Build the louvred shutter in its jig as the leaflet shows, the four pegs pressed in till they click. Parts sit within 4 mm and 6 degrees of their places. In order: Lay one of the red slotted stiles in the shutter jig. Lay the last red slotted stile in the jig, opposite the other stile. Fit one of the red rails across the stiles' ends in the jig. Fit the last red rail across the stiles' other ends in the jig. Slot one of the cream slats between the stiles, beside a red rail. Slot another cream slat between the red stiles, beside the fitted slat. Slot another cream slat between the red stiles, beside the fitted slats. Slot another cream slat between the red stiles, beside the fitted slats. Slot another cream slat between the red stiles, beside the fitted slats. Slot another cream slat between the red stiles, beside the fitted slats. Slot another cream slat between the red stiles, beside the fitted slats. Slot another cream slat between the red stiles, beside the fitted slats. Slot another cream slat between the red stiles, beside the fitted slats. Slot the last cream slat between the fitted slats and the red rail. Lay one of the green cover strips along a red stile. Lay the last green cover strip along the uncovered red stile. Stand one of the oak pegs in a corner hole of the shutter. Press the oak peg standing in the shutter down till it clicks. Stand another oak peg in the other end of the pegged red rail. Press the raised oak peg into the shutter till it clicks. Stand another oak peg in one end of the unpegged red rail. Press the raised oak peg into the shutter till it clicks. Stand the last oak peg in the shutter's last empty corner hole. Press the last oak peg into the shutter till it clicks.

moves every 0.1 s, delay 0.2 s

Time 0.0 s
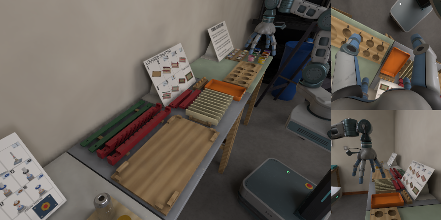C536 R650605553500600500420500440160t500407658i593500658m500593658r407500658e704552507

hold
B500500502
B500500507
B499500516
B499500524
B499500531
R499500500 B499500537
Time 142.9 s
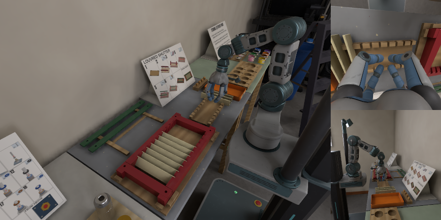C536 R573653486490598485403487480024t500479658i522500657m500522657r479500657e623552452

R520505532509500494500
R514509524507500496500
R509513515
R504515508502500498500
R501511503
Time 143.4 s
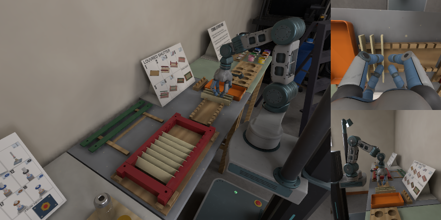C536 R584655503499600499402499479024t500479658i522500657m500522657r479500657e624553454

R500506501
R501502500501500500500
hold
hold
R500503500
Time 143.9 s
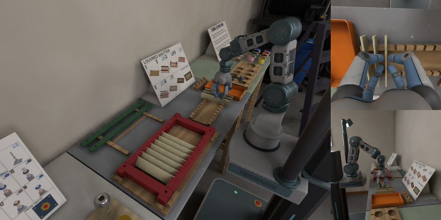C536 R585659504500600500402500479024t500479658i522500657m500522657r479500657e622554457

R500506500
R500510500
R500512500
R500510500
R500506499
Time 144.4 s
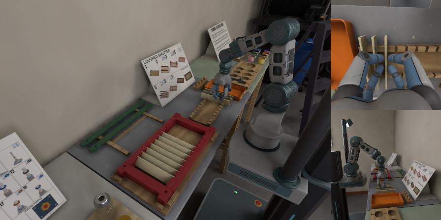C536 R585663504500600500402500479024t500479658i522500657m500522657r479500657e621554458

hold
R500501500
Rt500505500i496500500m500495500r505500500
hold
Rt500506500i495500500m500495500r505500500
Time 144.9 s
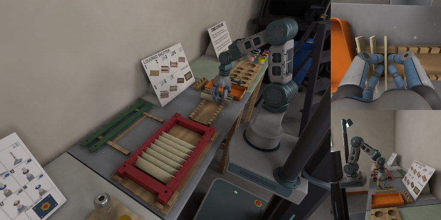C536 R585665504500600500402500479024t500479658i522500657m500522657r479500657e620555459

Rt500506500i495500500m500495500r505500500
Rt500506500i495500500m500495500r505500500
Rt500502499i499500499m500499499r501500499
Rt500510494i486500492m500485492r514500492
Rt500519487i472500482m500472481r527500482
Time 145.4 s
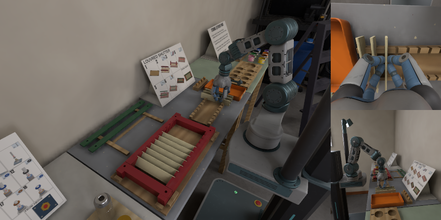C536 R585665504500600500402500479011t500486659i517500658m500516659r485500658e620555459

R500499500t500525483i464500474m500463473r535500474
R500497500i466500475m500465474r533500476
R500492500t500523485
R499482499t500522485
R498473497500500501500
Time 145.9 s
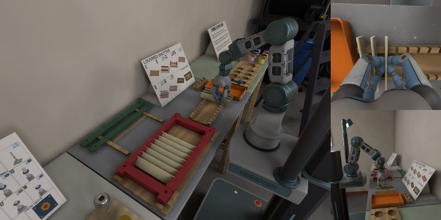C536 R585664504500600500402500479007t500488656i514500656m500514657r488500656e620555459

R495471492498500502500
R491475486496500502500
R485485476493500503500
R478494467491500505500
R475499460489500506500
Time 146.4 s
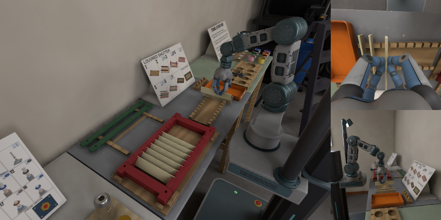C536 R582651500497600497402497479007t500488656i514500656m500514657r488500656e625553453

R473501456488501507500
R471502455487501508500
R471502454487500508500
R471501454487500508500
R471501454487501508500
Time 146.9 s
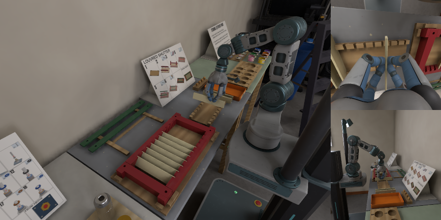C536 R567651478485597479404481482006t500488656i514500656m500514657r488500656e624552452

R472501455487501508500
R472502455487501508500
R471502454487500508500e485505509
R471501454487500508500
R473501455487501508500
